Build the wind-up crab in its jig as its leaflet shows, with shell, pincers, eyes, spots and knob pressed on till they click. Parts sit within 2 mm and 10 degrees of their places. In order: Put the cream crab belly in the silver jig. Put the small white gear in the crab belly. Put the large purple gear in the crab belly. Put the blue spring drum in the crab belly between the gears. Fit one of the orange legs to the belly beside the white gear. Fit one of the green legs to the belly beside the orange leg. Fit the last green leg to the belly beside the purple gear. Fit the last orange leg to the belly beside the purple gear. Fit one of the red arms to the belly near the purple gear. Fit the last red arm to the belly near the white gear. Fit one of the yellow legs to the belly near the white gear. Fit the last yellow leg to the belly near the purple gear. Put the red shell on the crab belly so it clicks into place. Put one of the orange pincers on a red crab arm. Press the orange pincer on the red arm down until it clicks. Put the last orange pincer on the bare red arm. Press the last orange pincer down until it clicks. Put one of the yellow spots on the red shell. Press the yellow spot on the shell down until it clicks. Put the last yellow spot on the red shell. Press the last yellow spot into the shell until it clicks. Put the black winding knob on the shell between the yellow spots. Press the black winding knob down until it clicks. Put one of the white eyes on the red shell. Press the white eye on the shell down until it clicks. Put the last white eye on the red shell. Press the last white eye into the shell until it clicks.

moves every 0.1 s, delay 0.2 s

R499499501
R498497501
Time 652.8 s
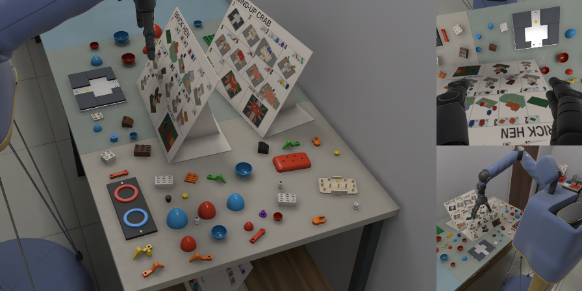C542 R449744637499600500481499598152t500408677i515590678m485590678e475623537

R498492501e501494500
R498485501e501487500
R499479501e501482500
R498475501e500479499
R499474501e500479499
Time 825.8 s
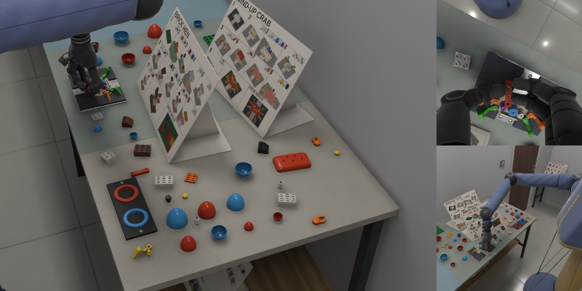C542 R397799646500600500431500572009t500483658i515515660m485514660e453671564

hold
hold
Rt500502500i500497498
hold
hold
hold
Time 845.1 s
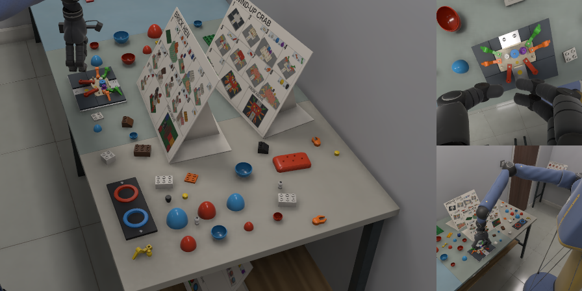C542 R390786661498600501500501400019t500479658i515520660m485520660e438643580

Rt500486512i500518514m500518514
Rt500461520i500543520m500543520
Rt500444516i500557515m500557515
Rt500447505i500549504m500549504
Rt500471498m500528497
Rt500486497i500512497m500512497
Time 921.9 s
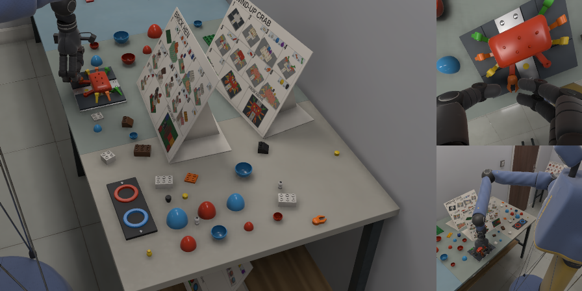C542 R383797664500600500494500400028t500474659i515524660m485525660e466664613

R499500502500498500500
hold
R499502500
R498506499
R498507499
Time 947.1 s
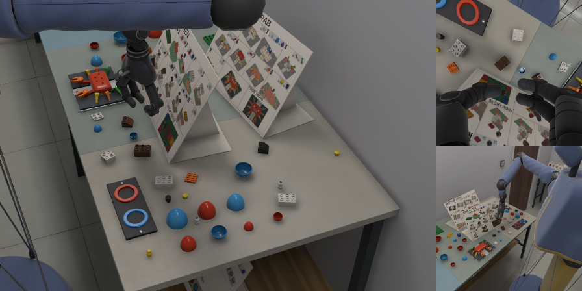C542 R450772585498600502430497571027t500475659i515524660m485524660e506643507

R540496454e480507423
R544495455499501499500e477507427
R547497457e476508437
R550497464499501499500e478506451
R554498471e482506464
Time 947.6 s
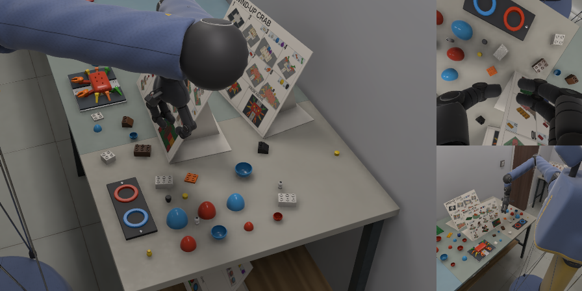C542 R474770560499600503431497572027t500475659i515524660m485524660e497645463

R559500481499501498500e489504479
R561502491498501498500
R563503501498501499500
R562505509
R562507515499501499500
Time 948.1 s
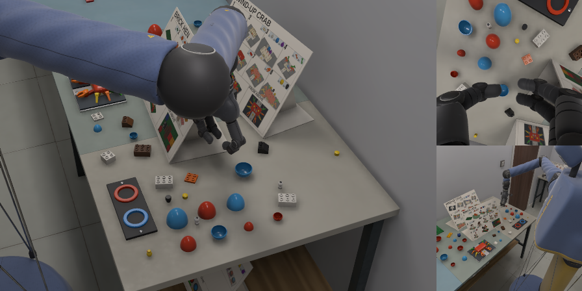C542 R510771548499600501432498573027t500475659i515524660m485524660e490647449

R560508520499502498500e518494541
R559509523e519494548
R558509526500501498500e518499550
R557513527e517504554
R556516527500501498500e515508556
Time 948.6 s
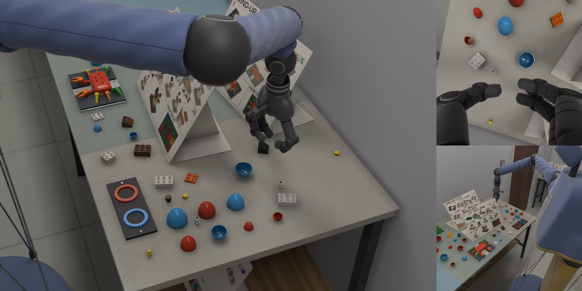C542 R541776556498600500434499575027t500475659i515524660m485524660e498644465

R555517529e514512560
R551518528500501498500e511517562
R544521525e509520561
R537524522e505526557
R528522518e501525548
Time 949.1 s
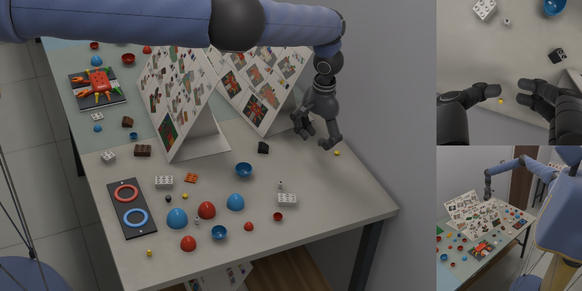C542 R575789571498600500435499576027t500475659i515524660m485524660e506650503

R519520514
R510516509
R503511506
R500505504
R498502502
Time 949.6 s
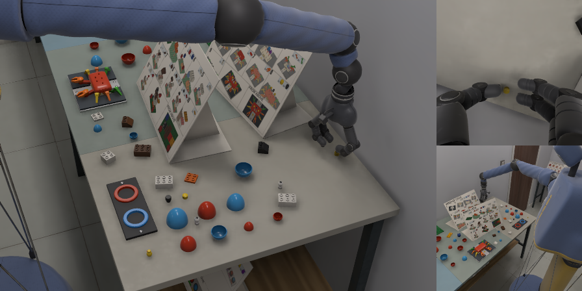C542 R586799576499600500435500576027t500475659i515524660m485524660e507658518

R498500501
hold
hold
hold
hold
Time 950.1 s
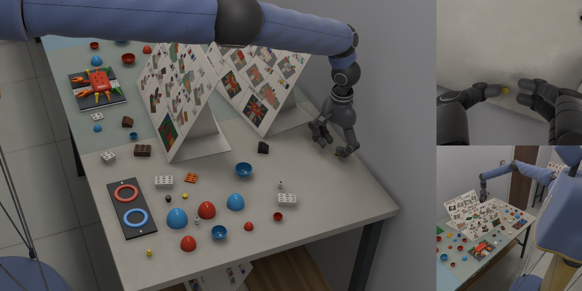C542 R586800577500600500435500576027t500475659i515524660m485524660e506660519

hold
R498497500
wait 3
R499499499
R501501500
R503504500
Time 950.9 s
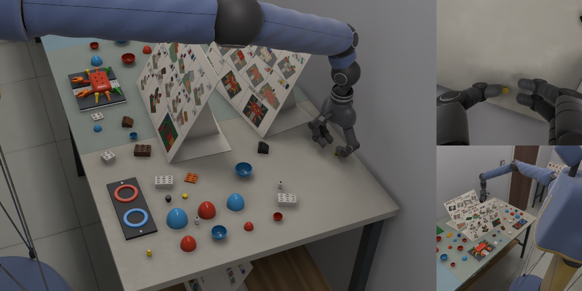C542 R586800577500600500435500576027t500475659i515524660m485524660e506660519

R504506500
R503508500
R502508500
R500507500
R499505500
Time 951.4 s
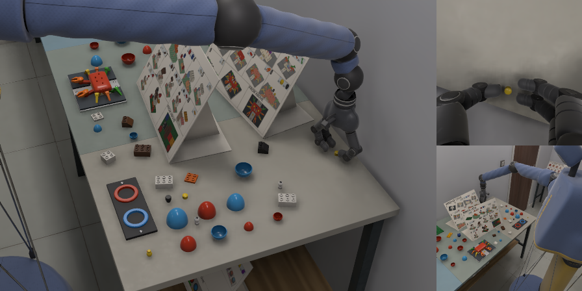C542 R588804577500600500435500576027t500475659i515524660m485524660e506663523

R498503500
R498501500500501500500
hold
hold
hold
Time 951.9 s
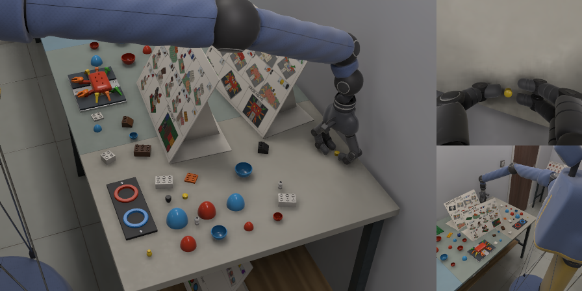C542 R588807578500600500435500576026t500475659i515524660m485523660e506666525

R498499499t500504500i500495500m500495500
R497498498
Rt500504500i500495500m500495500
Rt500503500i500495500m500495500
Rt500503500i500495500m500495500
Rt500503500i500495500m500495500
Rt500504500i500495500m500495500
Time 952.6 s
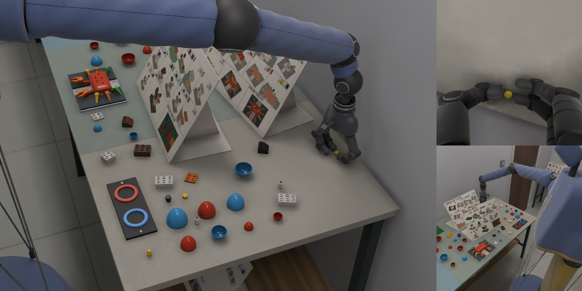C542 R588807577500600500435500576016t500479659i515518660m485518660e506666524

Rt500504500i500495500m500495500
Rt500499500i500495500m500500499
Ri500495500m500501500
Rt500502499i500500499m500498499
Rt500504499i500501499m500497499
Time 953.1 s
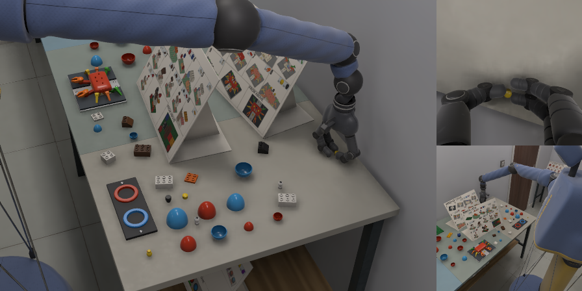C542 R588807577500600500435500576007t500483659i515510660m485513661e506666524

Ri500501499m500496499
hold
hold
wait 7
R498497500
R498495500
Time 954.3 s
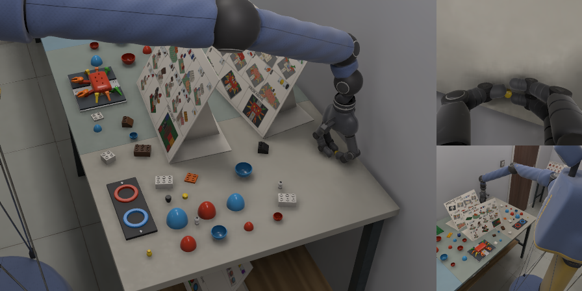C542 R588807577500600500435500576005t500483659i515509659m485513660e506666524

R498494499
R498492499
R498490500
R497487500
R496483500
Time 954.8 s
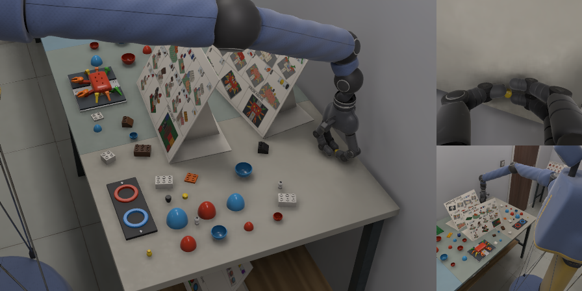C542 R588805577500600500435500576005t500483659i515509659m485513661e506665523

R491475500
R484469499e501480487
R477461500
R469456501501500500500
R461454502502501500500
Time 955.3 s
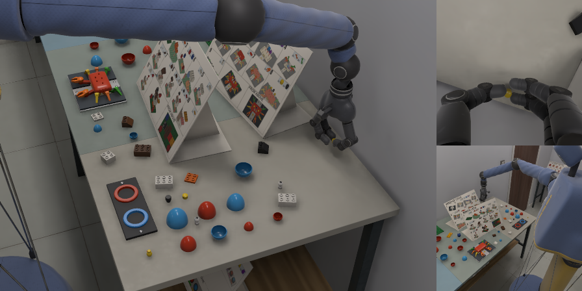C542 R583793577500600500435500576005t500483659i515509659m485513661e507656516

R456455503503501500500
R453455507505501499500e494483459
R451456509507502499500e492486458
R450456511509502499500e490491456
R450458513510502500500e489495458
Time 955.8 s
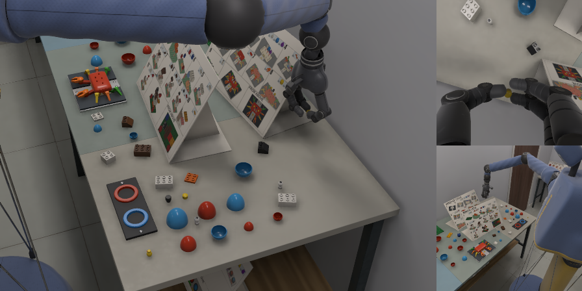C542 R561768580504600507437497577005t500483659i515509659m485513661e505642491

R451459516510502501500
R451461519510502502500
R451462522510502503500
R451464524510502505500e494499483
R449465526510501506500e495497488
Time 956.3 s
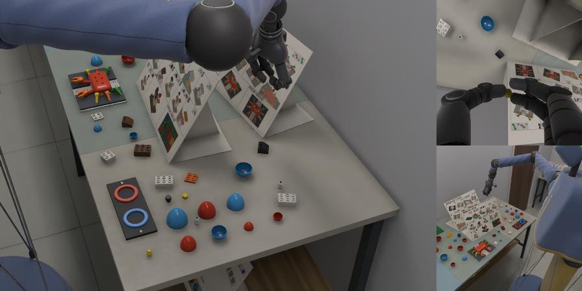C542 R534746589506597525440483578005t500483659i515509659m485513661e498638468

R449469526509500507500e497499494
R447474528507499508500e500499501
R446479530505499508500e503496509
R445487531503500508500e506498517
R443493532501500508500e508495525
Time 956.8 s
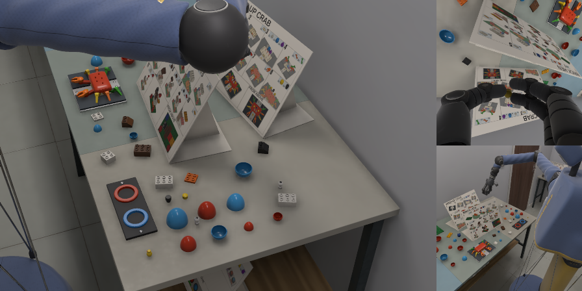C542 R506729604497592539444466575005t500483659i515509659m485513661e497636463

R443502531499500508500e510496533
R444510530496500507500e512498542
R444518529494500505500e512497552
R446524529493501504500e511499557
R447528528493502503500e509503561
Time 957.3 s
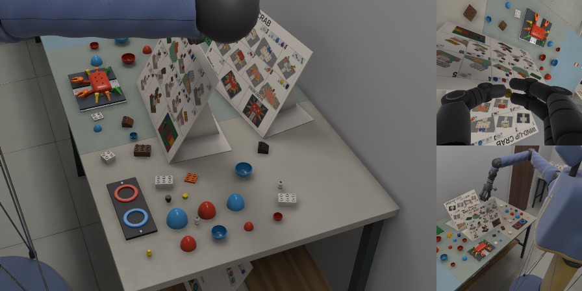C542 R475731621485592536449461577005t500483659i515509659m485513661e502633481

R449531526492502501500e506505567
R451533525492502499500e503507569
R454533525493502498500e498509571
R454534524492502498500e495511572
R456533524493502497500e489513573
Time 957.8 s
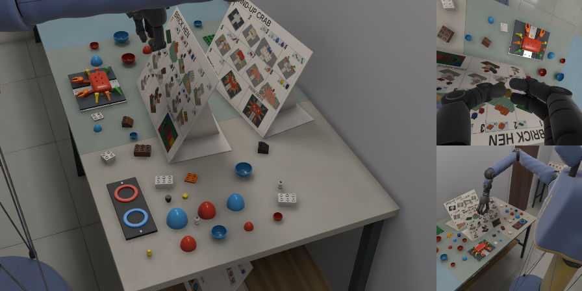C542 R448748636484596523453473584005t500483659i515509659m485513661e506633519

R458533524493501495500
R459533523493501495500
R460531523494501494500
R460532522494500494500e470517570
R461533522495500495500e468517564
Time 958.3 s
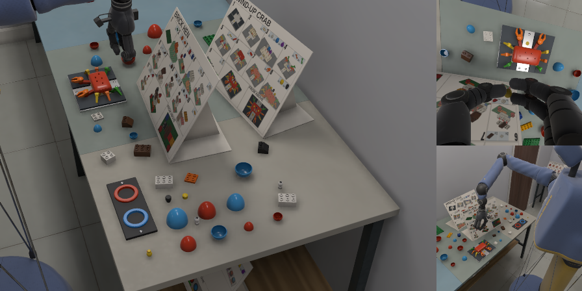C542 R423770650493599507454490589005t500483659i515509659m485513661e495643570

R464532522497499496500
R467531519498499497500
R474525515499500498500
R480520511
R486515507
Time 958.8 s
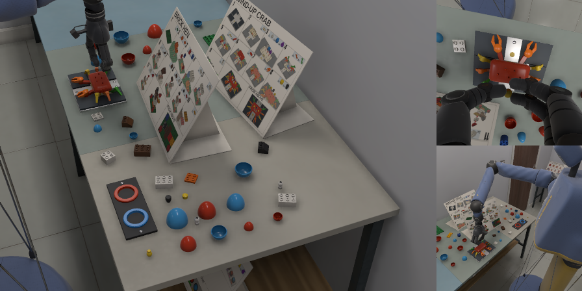C542 R405788661500600500454500589005t500483659i515509659m485513661e479654599

R491510504
R495504503
R497501501
R498500500
hold
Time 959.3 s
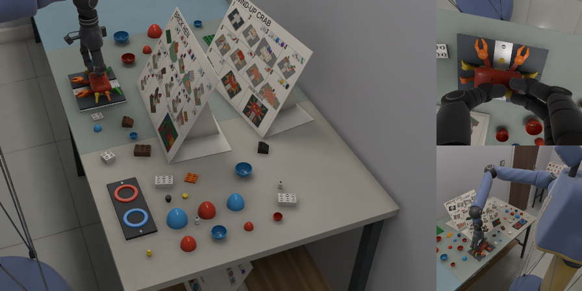C542 R401793663500600500454500589005t500483659i515509659m485513661e475659603

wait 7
R499500500
hold
hold
R499501501
R499503501
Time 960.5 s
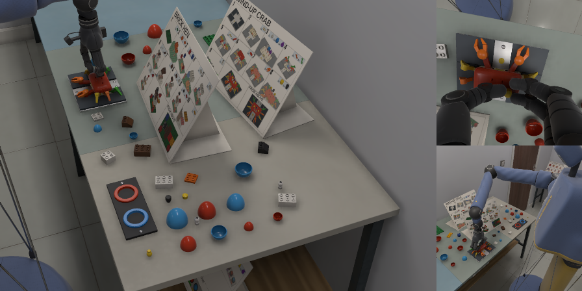C542 R400793663500600501454499589005t500483659i515509659m485513661e475659603

R498504501
R498505501e498503502
R498504500501499499500
R499502500
R499501500500500500500m500496498
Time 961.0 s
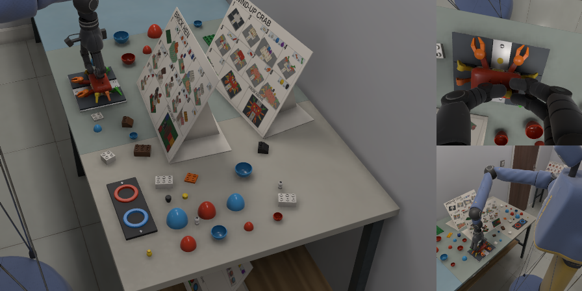C542 R400796664500600500454499589005t500483659i515509659m485513661e475660603

hold
hold
Rt500501500m500498499
Rt500500501m500499500
Rt500498500i500502500m500501500
Rt500497500i500503500m500503500
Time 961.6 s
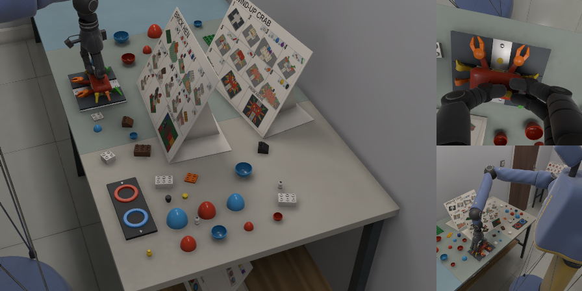C542 R400796664500600501453499588005t500484658i515509659m485513660e475660604

Rt500495500i500505500m500504500
Rt500492501i500510500m500508499
Rt500492502i500509501
Rt500493501m500504500
hold
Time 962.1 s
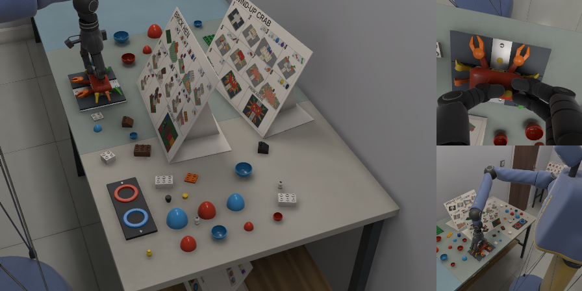C542 R400797664500600501453499588018t500478658i515517659m485519660e475660604

hold
R499498499i500501500
R499496499
R499494500
R499492500t500499501
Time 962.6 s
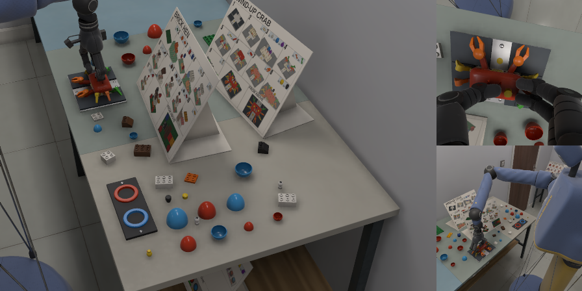C542 R400796664500600501453499588025t500474658i515521660m485522660e475660604

R499491500499500500500t500501501
R499493500t500504500
R498496500t500504499
Rt500503499
R499498500
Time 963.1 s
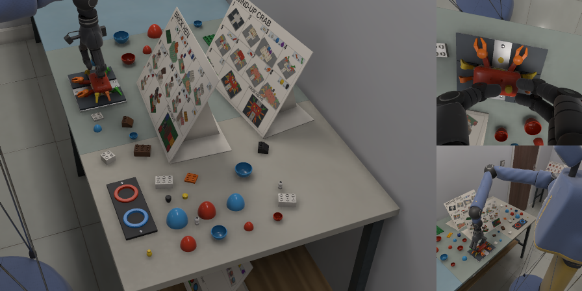C542 R400793664500600500453500588024t500476659i515521660m485522660e475658603

hold
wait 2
R499499497
R500499494
R501499490
R501500487
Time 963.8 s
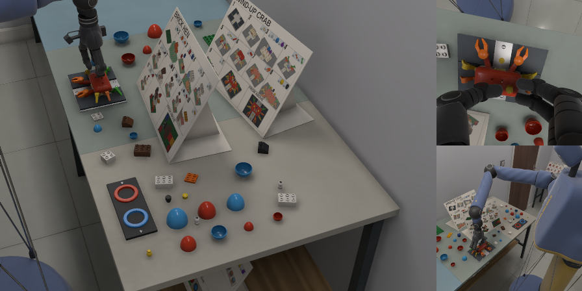C542 R401792663500600500453500588022t500477659i515521660m485522660e476658602

R500501489
R500501494
hold
R498501500
R498504501e498503502
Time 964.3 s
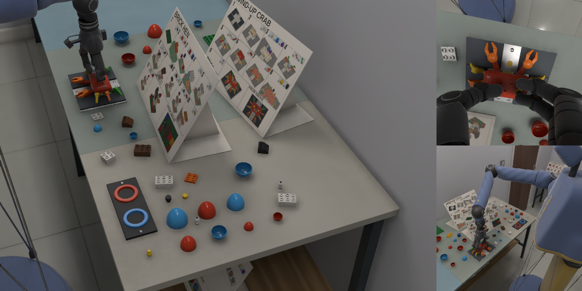C542 R402793658500600500453500588022t500477659i515521660m485522660e478659600

R498507501e498504502
R498511501e498507502
R499513501
R499511499m500504505
Rm500505508
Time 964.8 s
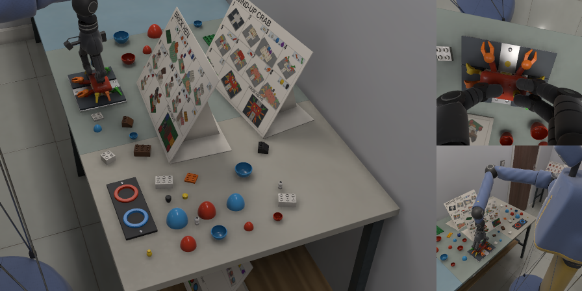C542 R401795660500600501453499588021t500477659i515521660m485518655e477659601

Rm500506509
R500506497m500507510
R501491495t500500501m500508511
R502476494m500509511
R499479502
R496489511m500498498
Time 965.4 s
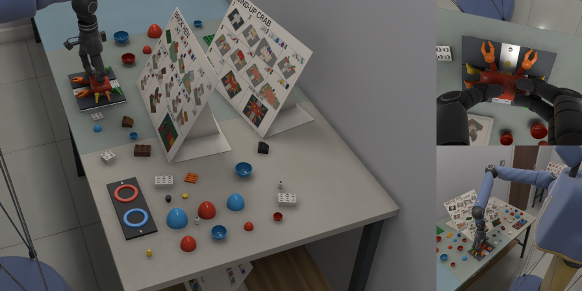C542 R401794659500600501453499588022t500477659i515521660m485521660e477658600

R495496515m500496495
R495498513
R497499507m500498498
hold
hold
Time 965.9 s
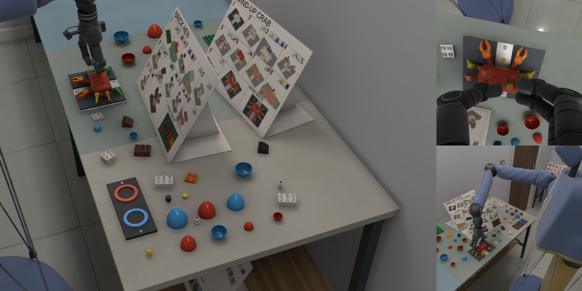C542 R400788664500600500453500588022t500477659i515521660m485522661e476655603

hold
hold
hold
R499498500t500498500i500502500m500502500
R499496500e500497500
R499492498i500502500e501493499
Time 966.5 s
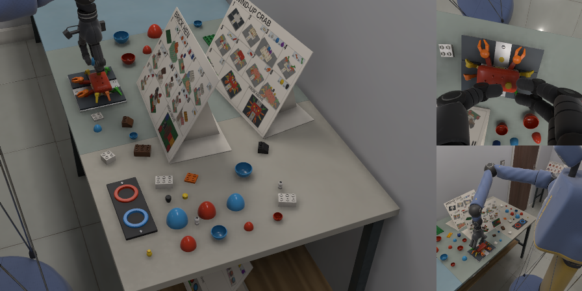C542 R400788664500600500453500588022t500477659i515521660m485522660e475655603

R500489495
R503486489500501500500
R508483482500502500500
R512482472500504500500
R516483463500507500500e523488469
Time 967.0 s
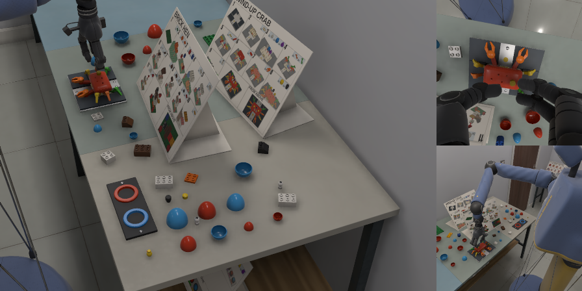C542 R402783660500600500454500589026t500475659i515524660m485524660e477652601

R521484455499510500500
R525487450499513500500
R527494447499516500500e529498445
R529498445499517500500e527500441
R530501445499518500500e525504437
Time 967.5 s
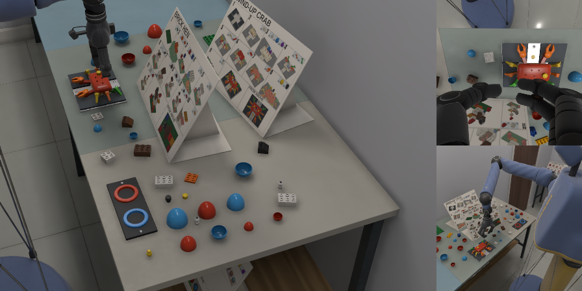C542 R415775634500600501475499597026t500475659i515524660m485524660e493645574

R529504445499518500500e522504435
R528506444499519500500e519507431
R527506444500519499500e515507430
R526505443500518499500e512506426
R524502443499518500500
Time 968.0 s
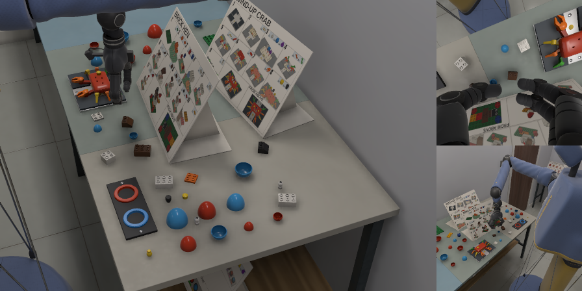C542 R432778602500600501510499599026t500475659i515524660m485524660e505648537

R522501443499518500500e502502421
R521500446500517500500e498501421
R523500450499516500500
R526501452499516500500
R529504454499517499500
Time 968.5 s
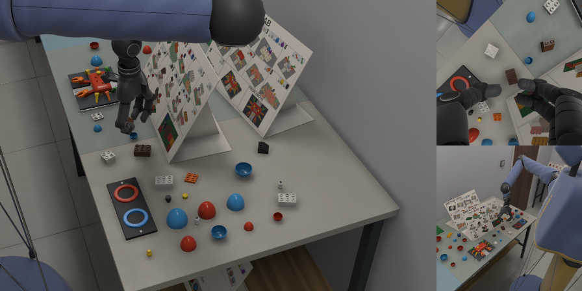C542 R444779574499600501540499592026t500475659i515524660m485524660e506649502

R533508455499517499500e479506426
R536512457500516500500e475504428
R538515460500514500500
R537518463499512499500
R533521469499509499500
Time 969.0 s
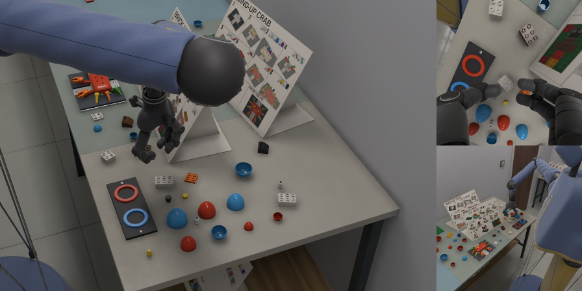C542 R463784549499600501567500575026t500475659i515524660m485524660e496651460

R528522476500506499500
R520521482500504499500
R513517488
R507513493
R503509496
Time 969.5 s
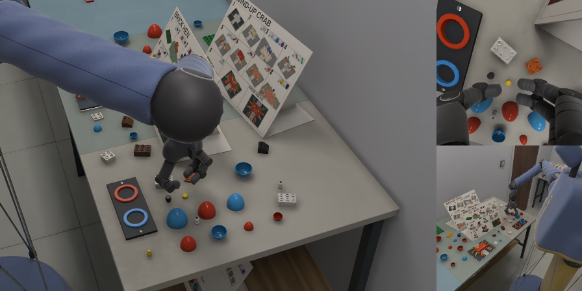C542 R480797534499600500576501565026t500475659i515524660m485524660e486656441

R500504499
R499501500
hold
hold
hold
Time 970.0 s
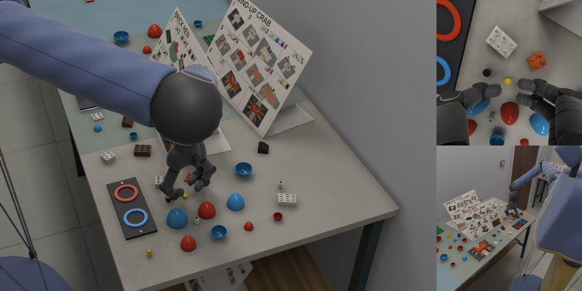C542 R481800533500600500576500565026t500475659i515524660m485524660e486657441

hold
R499501500e501497502
R498504499e500500502
R498507499
R498510499
R499510500
R498509500
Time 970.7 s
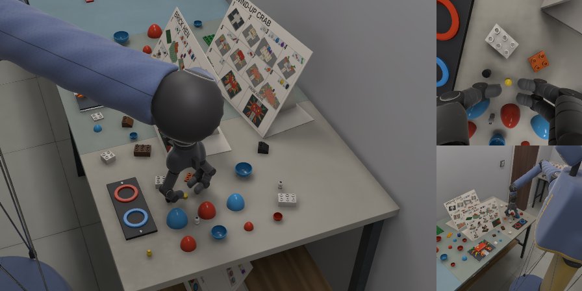C542 R481803532500600500576500565026t500475659i515524660m485524660e487657443

R498505500
R499502499
R499501500
hold
Rt500499500
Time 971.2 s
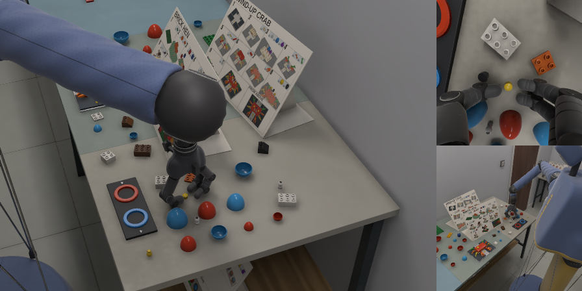C542 R481807532500600500576500565026t500475659i515524660m485523660e488658444

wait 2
Ri500501501
Rt500504501i500497501m500497501
R499499499t500505501i500496501m500496501
Ri500496500m500495500
Rt500504500i500495500m500495500
Ri500495500m500495500
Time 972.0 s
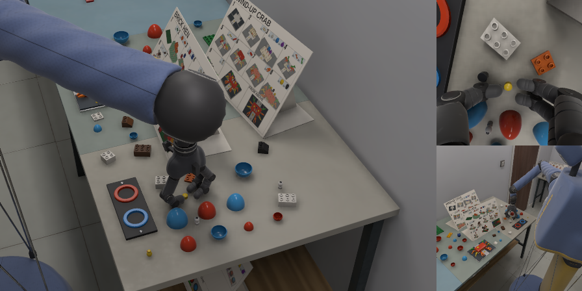C542 R481807532500600500576500565021t500478659i515521660m485521660e488658444

Rt500503500i500495500m500495500
Rt500503500i500495500m500495500
Rt500503500i500495500m500495500
Rt500499500i500501500m500495500
Ri500501500m500495500
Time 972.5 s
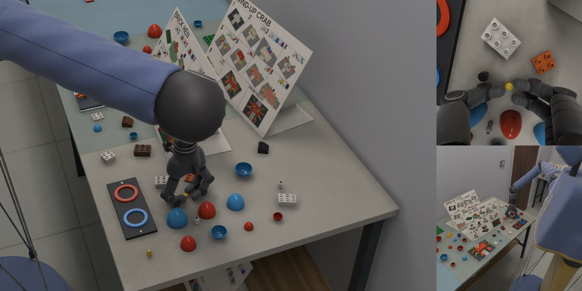C542 R481807532500600500576500565009t500482658i515514660m485514660e488658444

Rt500501500i500499500m500500499
Rt500503499i500497499
Rm500501499
hold
Rm500499500
